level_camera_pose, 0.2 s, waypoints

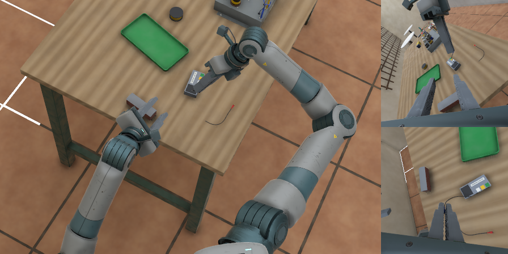R 164 1582 942, -49 87 -6, 74 45 51, 5. L 38 1538 837, 39 48 79, 57 55 -61, 44. Camera 1714, 8 89 45, 100 -9 0
R541895485451587494574545551005 L510884459539548579557555439044

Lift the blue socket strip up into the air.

R532889481433569472540565565000 L509885459
